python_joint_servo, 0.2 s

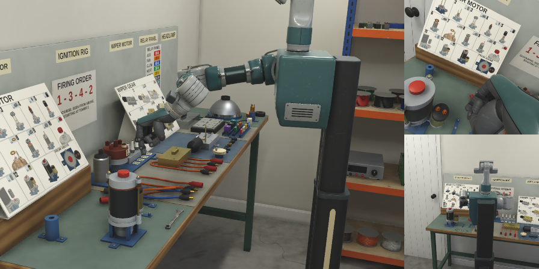R joints 79 -4 -86 98 36 -100 113, 480 229 213, 12 23 -97, 97 -23 7, 0, tips 21 44 80, 17 48 124, 6 43 74, -10 40 66, -22 39 60. Torso joints 785. Base. Camera 177 1515 656, 10 -95 -28, -99 -12 4
arm.servo_j([1.375, -0.071, -1.505, 1.714, 0.629, -1.742, 1.968])
arm.gripper.move(0.000)
arm.move_thumb(0.021, 0.044, 0.080)
arm.move_index(0.017, 0.048, 0.124)
arm.move_middle(0.006, 0.043, 0.074)
arm.move_ring(-0.010, 0.040, 0.066)
arm.move_little(-0.022, 0.039, 0.060)
torso.move(0.785)
base.move(0.000, 0.000, 0.000)

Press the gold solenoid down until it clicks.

arm.servo_j([1.443, 0.003, -1.480, 1.787, 0.754, -1.712, 2.006])
arm.move_thumb(0.021, 0.045, 0.081)
arm.move_middle(0.007, 0.043, 0.075)
arm.move_little(-0.022, 0.039, 0.059)
torso.move(0.784)
base.move(0.000, 0.000, 0.001)
